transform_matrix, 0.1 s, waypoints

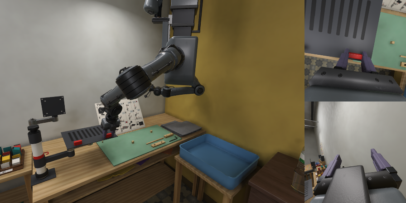R 376 -237 1211, 92 8 39, 6 -100 6, 94. L 394 276 951, 33 -24 -91, -66 -75 -4, 39. Base. Camera -27 1059 1394, 19 -95 -26, -98 -20 2
right matrix: -0.393 0.059 0.918 0.376 0.031 -0.997 0.077 -0.237 0.919 0.059 0.389 1.211; gripper: 0.094
left matrix: 0.678 -0.656 0.332 0.394 -0.612 -0.753 -0.241 0.276 0.408 -0.039 -0.912 0.951; gripper: 0.039
base: 0.000 0.000 0.000

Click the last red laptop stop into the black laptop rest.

right matrix: -0.384 0.061 0.922 0.376 0.030 -0.996 0.078 -0.237 0.923 0.058 0.380 1.212
left matrix: 0.679 -0.656 0.330 0.394 -0.611 -0.754 -0.241 0.276 0.407 -0.038 -0.913 0.943; gripper: 0.029
